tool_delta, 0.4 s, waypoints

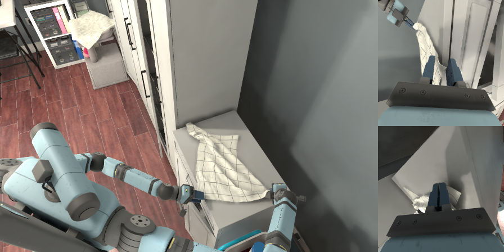R 391 1252 564, -3 81 59, 4 59 -81, 2. L 37 1275 544, 93 38 0, -38 93 -1, 27. Camera 2162, -1 79 61, 100 1 0

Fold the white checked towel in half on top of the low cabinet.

R500500500500501500498 L499501496500500500473
